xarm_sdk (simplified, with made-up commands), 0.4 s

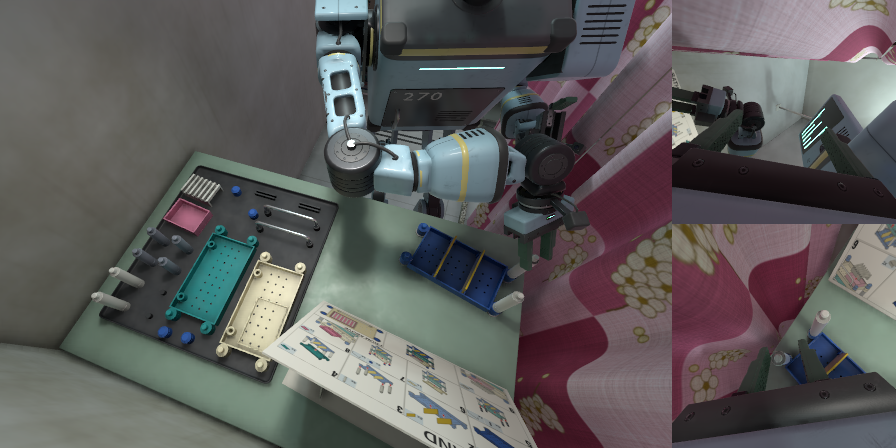R 510 137 148, 52 25 -82, 44 -90 1, 40. L 252 223 224, 55 -24 80, -81 9 58, 110. Base. Camera 741 -231 741, -46 -4 -89, -2 100 -3
right.set_servo_cartesian([510.4, 137.2, 147.5, 179.4, -35.0, 26.7])
right.set_gripper_position(307)
left.set_servo_cartesian([252.4, 223.5, 223.8, 35.8, -8.3, 77.9])
left.set_gripper_position(850)
base.move(0.0, 0.0, 0.0)

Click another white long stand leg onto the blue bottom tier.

right.set_servo_cartesian([513.8, 43.7, 161.0, 179.1, -33.8, 19.9])
left.set_servo_cartesian([252.4, 222.9, 223.6, 35.8, -8.3, 77.9])
